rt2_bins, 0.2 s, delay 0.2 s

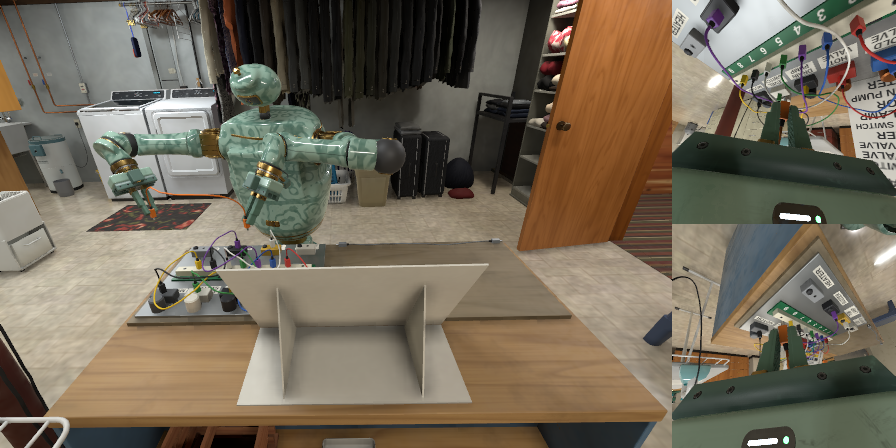R 481 -212 187, 17 54 -82, -95 30 0, 12. L 474 117 189, 51 -27 -82, 47 88 0, 12. Base. Camera 1133 580 537, -86 -28 -43, -30 95 -3

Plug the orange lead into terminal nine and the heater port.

0 132 136 126 128 128 128 255 125 116 126 128 128 128 255 128 128 128
